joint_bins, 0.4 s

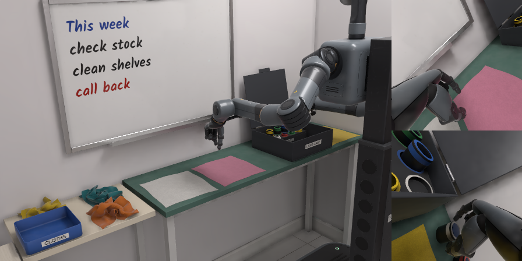R joints -1 20 -14 98 10 -43 -14, 580 -276 50, 29 -23 -93, 87 46 16, 34, tips 17 12 124, 27 80 125, 6 44 75, -13 40 67. L joints -33 57 13 122 59 -48 -2, 417 448 142, 2 -1 -100, -98 20 -2, 20, tips 17 -21 124, 26 -71 125, 6 -44 75, -13 -40 67. Torso joints 719. Base. Camera -890 1463 740, 78 -54 -30, -58 -81 -5

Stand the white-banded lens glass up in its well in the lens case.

128 128 128 127 128 128 128 66 128 134 128 128 124 128 128 128 128 128 128 128 128 128 128 128 128 128 128 53 128 128 128 128 128 128 128 128 128 128 128 128 128 128 128 128
